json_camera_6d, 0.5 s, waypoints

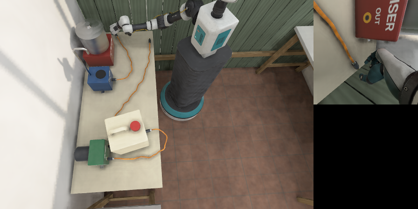R -388 -685 1472, -23 -35 91, -84 55 0, 23, tips 15 20 124, 15 73 125, 7 43 74, -10 40 66, -21 39 60. Base. Camera 2021, 2 -36 -93
{"arm": {"position": [-0.388, -0.685, 1.472], "rotation": [0.497, 0.759, 0.421, -0.836, 0.549, -0.002], "gripper": 0.023, "thumb": [0.015, 0.020, 0.124], "index": [0.015, 0.073, 0.125], "middle": [0.007, 0.043, 0.074], "ring": [-0.010, 0.040, 0.066], "little": [-0.021, 0.039, 0.060]}, "base": [0.000, 0.000, 0.000]}

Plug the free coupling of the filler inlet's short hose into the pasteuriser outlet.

{"arm": {"position": [-0.390, -0.673, 1.508], "rotation": [0.502, 0.755, 0.422, -0.831, 0.556, -0.005], "gripper": 0.023, "thumb": [0.016, 0.020, 0.124], "index": [0.015, 0.073, 0.125], "middle": [0.007, 0.043, 0.074], "ring": [-0.010, 0.040, 0.066], "little": [-0.021, 0.039, 0.059]}, "base": [0.000, 0.000, 0.000]}
